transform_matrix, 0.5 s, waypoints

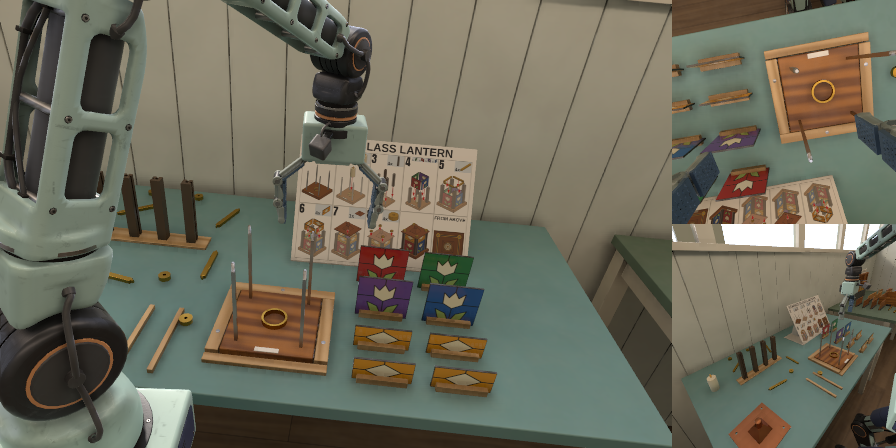R 381 -269 252, 0 0 -100, 0 100 0, 138. Base. Camera -298 -239 657, 86 -6 -51, -2 -100 8
matrix: -1.000 0.000 0.001 0.381 0.000 1.000 0.001 -0.269 -0.001 0.001 -1.000 0.252; gripper: 0.138
base: 0.000 0.000 0.000

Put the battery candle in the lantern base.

matrix: -1.000 0.000 0.000 0.381 0.000 1.000 0.000 -0.269 0.000 0.000 -1.000 0.251
base: 0.054 0.048 -0.090
